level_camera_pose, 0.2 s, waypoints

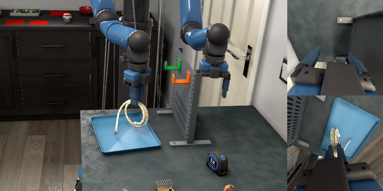R 7 626 1250, 1 100 -1, -66 0 -75, 16. L 272 592 1272, 0 100 0, -100 0 1, 94. Camera 749, 2 43 90, 100 -5 0
R502656563501600499434500425016 L568648568500600500400500501094

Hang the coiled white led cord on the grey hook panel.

R505649559502600498423500436012 L570648568500600500400500501094
